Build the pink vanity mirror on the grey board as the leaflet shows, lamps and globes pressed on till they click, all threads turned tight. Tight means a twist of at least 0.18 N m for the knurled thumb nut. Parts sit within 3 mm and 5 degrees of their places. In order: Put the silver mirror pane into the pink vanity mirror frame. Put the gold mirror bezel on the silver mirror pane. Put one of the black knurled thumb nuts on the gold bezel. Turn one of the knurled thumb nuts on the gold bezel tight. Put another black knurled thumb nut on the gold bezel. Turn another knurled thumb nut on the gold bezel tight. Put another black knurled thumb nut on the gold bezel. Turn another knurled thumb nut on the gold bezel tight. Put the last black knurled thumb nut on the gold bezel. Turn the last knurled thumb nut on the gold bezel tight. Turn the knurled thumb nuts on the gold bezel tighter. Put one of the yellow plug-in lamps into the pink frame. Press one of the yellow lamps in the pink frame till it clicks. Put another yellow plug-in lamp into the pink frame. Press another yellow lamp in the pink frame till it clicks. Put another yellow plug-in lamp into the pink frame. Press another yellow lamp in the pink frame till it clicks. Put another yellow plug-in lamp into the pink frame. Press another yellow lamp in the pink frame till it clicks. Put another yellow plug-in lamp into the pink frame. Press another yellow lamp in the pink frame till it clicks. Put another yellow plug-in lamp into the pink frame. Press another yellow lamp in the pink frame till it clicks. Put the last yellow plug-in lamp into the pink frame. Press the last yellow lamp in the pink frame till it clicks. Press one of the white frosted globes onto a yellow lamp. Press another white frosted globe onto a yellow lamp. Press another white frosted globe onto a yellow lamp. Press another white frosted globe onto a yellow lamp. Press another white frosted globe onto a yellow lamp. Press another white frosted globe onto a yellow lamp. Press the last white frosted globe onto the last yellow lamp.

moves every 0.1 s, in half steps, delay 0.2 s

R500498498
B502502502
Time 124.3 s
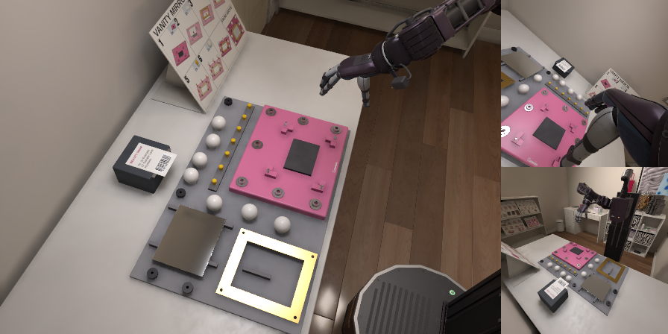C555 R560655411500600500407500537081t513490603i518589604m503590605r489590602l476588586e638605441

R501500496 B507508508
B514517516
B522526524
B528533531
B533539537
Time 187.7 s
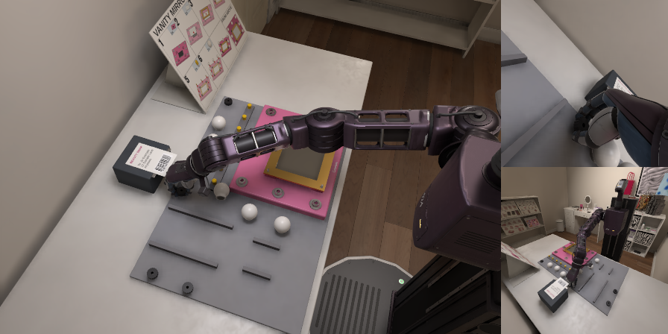C555 R464727391501600500402501519018t511522605i522551607m505554605r492534549l482534544e552674403

hold
Rr500501499
R502502498
R502508498
R500512498500498502500
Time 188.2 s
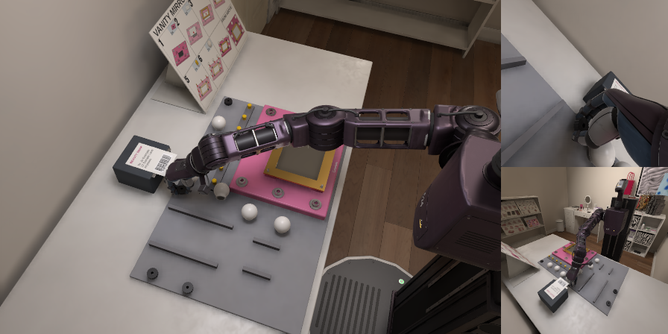C555 R464725391501600500402501519018t512522605i521551607m505553605r492535548l482535543e552673403

R500512498
R502508498t501508498i499496499m500497499
Rt499500500i500499500m500499500
R502500498t500498500i500502500m500502500
Rt500496500i500504500m500505500
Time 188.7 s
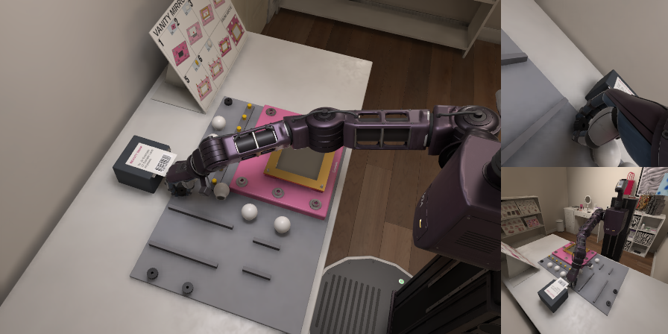C555 R464728391501600500402501518018t512522605i521552607m505553605r492535547l482535543e552675403

Rt501492500i500514499m500511500r500500501l500500501
Rt501493499i499512498r500499505l500499503
Rt501498499i499507498m500504500r500500504
Rt500502499i499500499r500499503l501498504
Rt500503500r500500502l500500503
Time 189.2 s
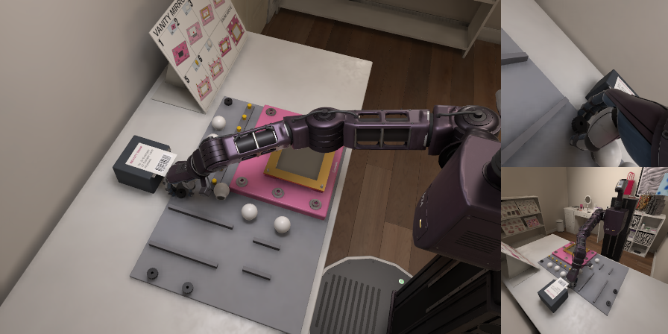C555 R464728391501600500402501518036t512514605i521563606m505563605r492535549l482535544e552675403

Rm500499500
Ri500499500r500500502l500500501
Rl501499502
Rr500499503
Rr500500502
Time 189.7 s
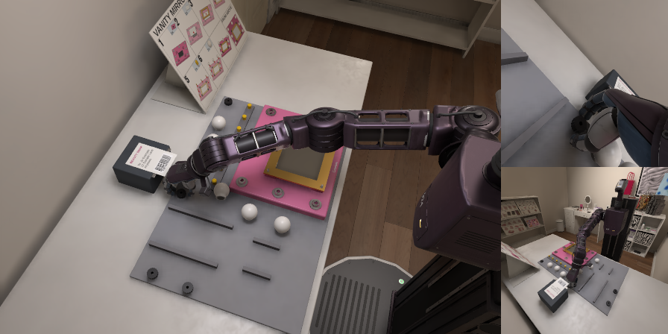C555 R464728391501600500402501518034t513516604i520563605m505562605r492534553l482534549e552675403

R503502496
R503502494t500505500i500495500m500495500
hold
Rt500505500i500495500m500495500
Rt500504500i500495500m500495500
Rt500504500i500495500m500495500
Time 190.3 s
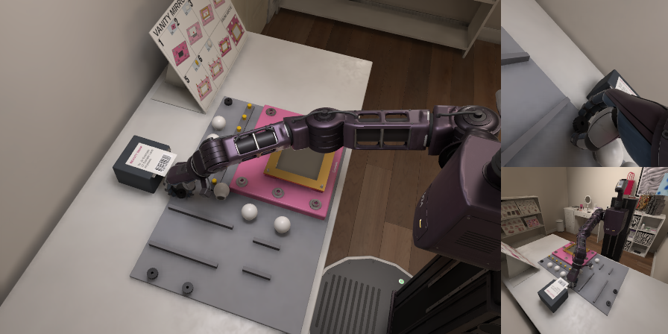C555 R464729390501600500402501518027t513520605i520559605m505559605r492534555l482533550e552675403

Rt500502500i500495500m500495500
Rt500504499i499499499m500499499
Rt501509498i499498499m500498499r500500498l500500498
Rt501514496i499496498m500496497
Rt501512497m500495498r500500497
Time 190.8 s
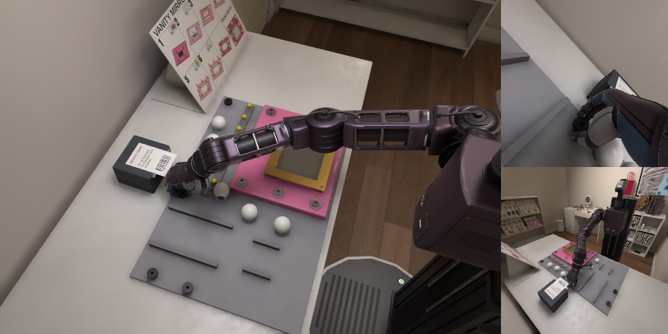C555 R464728390501600500402501518021t513521605i520555606m505554606r492534555l482533550e552675403

Rt501512497i499493499m500494498l501500498
Rr499500498
Rr499500498l501500498
Rr500500498l500500498
hold
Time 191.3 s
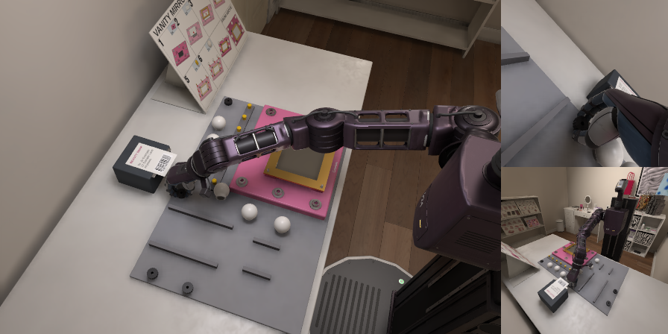C555 R465729390501600500402501518019t513524604i520555606m505555605r492534552l483533547e552675403

R504488499r500500498l500500498
R508466499
R524452504500492500500
R554452514500482500500i499494498r500501498l500501499
R580456521500476500500e547488621
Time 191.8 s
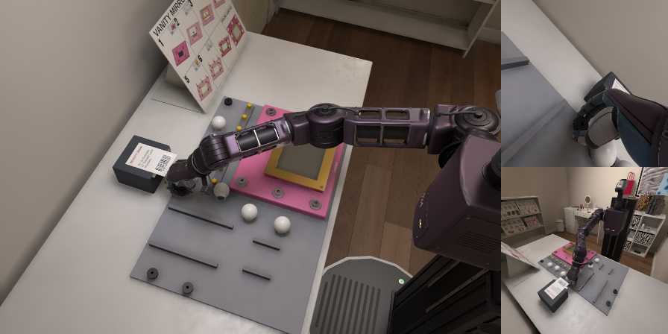C555 R466724390500600500402500517019t513523604i520555606m505555605r492534549l482533545e553674405

R593456523500472500500e556486616
R600458523500470498500e564484605
R602464523498470498500e566484594
R603472523498468498500e570486584
R603482525498468498500e576494575
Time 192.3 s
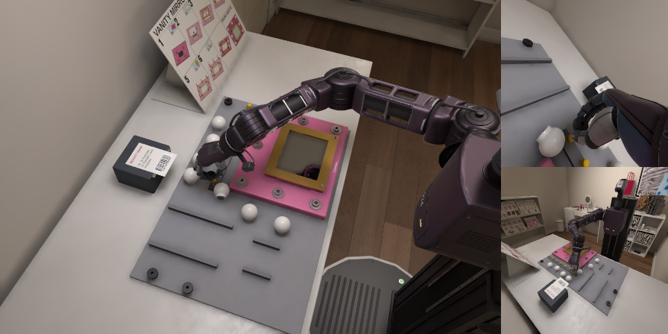C555 R487713396499600500400499494019t513523604i520555605m505555605r492535548l482534544e565671433

R605488526500466498500
R605494524500466498500
R596498520498470498500
R574500516498476498500
R549500511500484498500
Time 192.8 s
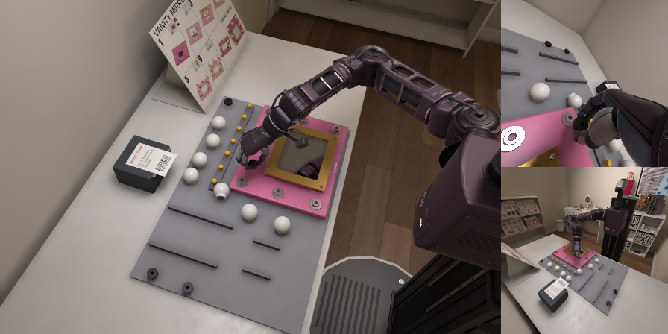C555 R514709403499600500406499466019t513523604i520555605m505555605r492535548l482534544e585669453

R524500502500492498500
hold
R500500498
hold
R500506498
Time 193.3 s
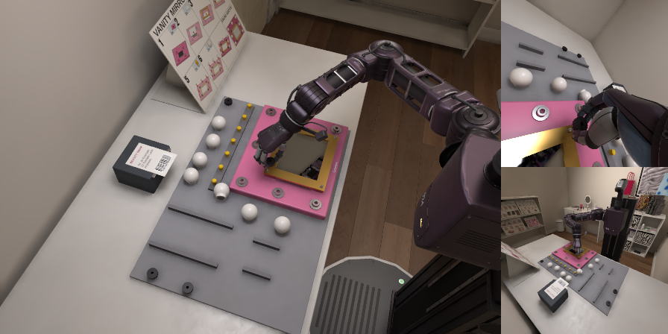C555 R523709405500600500410500457019t513523604i520555605m505555605r492535548l482534544e595668458

R498522500
R496534499
R496530499
R498522498
R500518498
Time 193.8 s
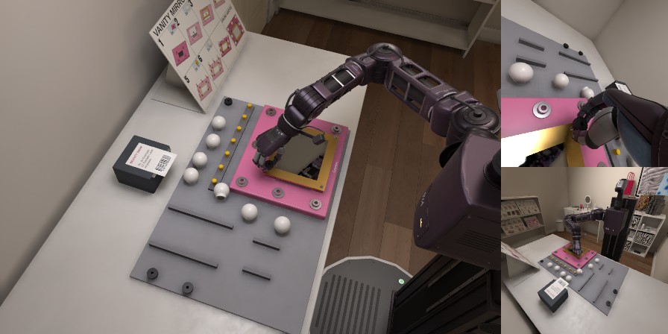C555 R522714405500600500410500457019t513523604i520555605m505555605r492535548l482534544e595670458

R501518496
hold
hold
R500500500
hold
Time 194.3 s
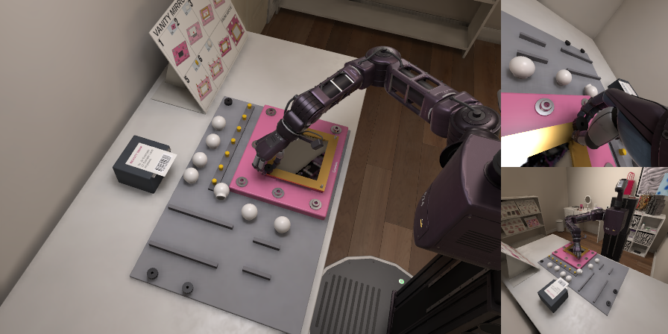C555 R522718405500600500410500457019t513523605i520554605m505554605r492535548l482534544e595673457

R500502500500516500500
R502502500500554498500
R502502500500586498500e480510488
R502502498500602500500e457492480
R503502496500600500500e436452474
R501502496500588500500e419392465
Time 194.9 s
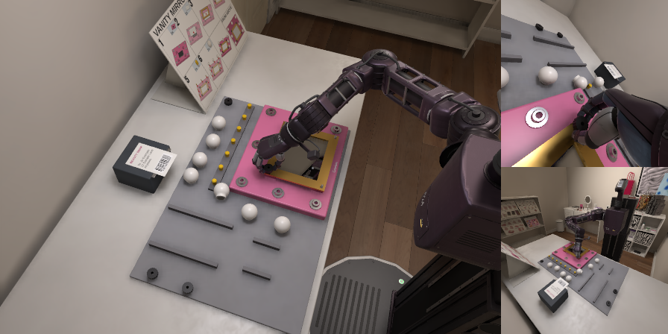C555 R522718405501600499400501499019t513523605i520555605m505554605r492535548l482534544e593674456

R501502496502578498500
R502502500502582498500e413354419
R502502500502592498500e416368395
R502500502502602498500e426396383
R502500500502604498500e443434390
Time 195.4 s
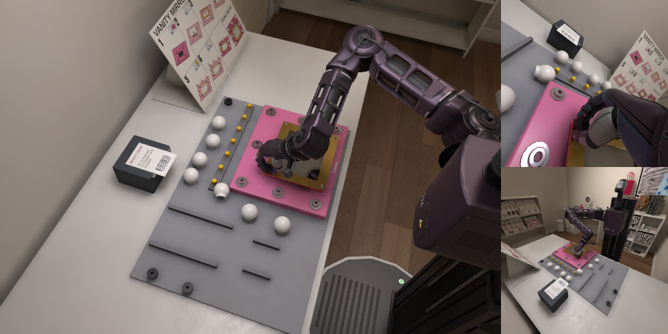C555 R522718405500600499428501570019t512523604i520555605m505555605r492535548l482534544e574649444

R502500500502604498500e455450392
R502500500502604498500e463470404
R500500500500580500500e476492441
R500500500500540500500
hold
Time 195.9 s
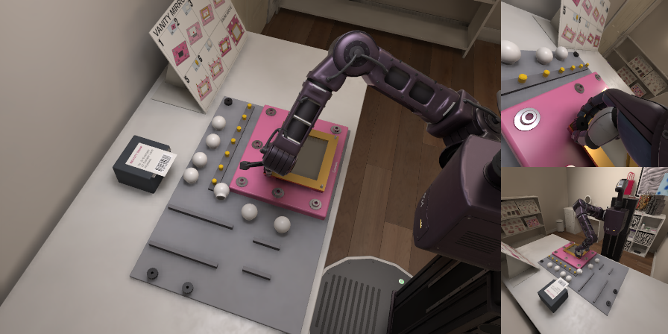C555 R522718405500600500513500599019t512523605i520554605m505554605r492535548l482534544e559631417

hold
Rt502510497i499497499m500497499r500501500l500501499
Rt501503500i500499500m500499500l500501500
R502500500500500500500t500499500i500501500m500501500r500499500l500500501
R502500498500496500500t500497500i500503500m500503500r500499500l500499501
R500500498500480500500t500497500i500504500m500505500l500499500
